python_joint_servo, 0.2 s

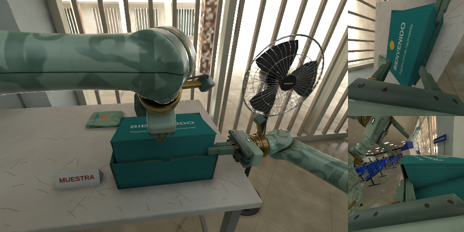R joints 67 54 -57 87 -41 74 -112, 559 -165 134, 1 100 1, 100 -1 -1, 2. L joints 131 9 -92 99 111 -106 33, 560 -26 236, 61 0 -79, -79 1 -61, 73. Torso joints 189. Base. Head -8 30. Camera 226 -13 445, 86 -12 -50, -14 -99 0
right.servo_j([1.169, 0.934, -0.995, 1.513, -0.719, 1.285, -1.950])
right.gripper.move(0.002)
left.servo_j([2.291, 0.162, -1.610, 1.728, 1.940, -1.850, 0.578])
left.gripper.move(0.073)
torso.move(0.189)
base.move(0.000, 0.000, 0.000)
head.move(-0.140, 0.522)

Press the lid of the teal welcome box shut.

right.servo_j([1.171, 0.932, -0.995, 1.508, -0.723, 1.290, -1.957])
right.gripper.move(0.000)
left.servo_j([2.288, 0.153, -1.606, 1.701, 1.958, -1.853, 0.558])
left.gripper.move(0.067)
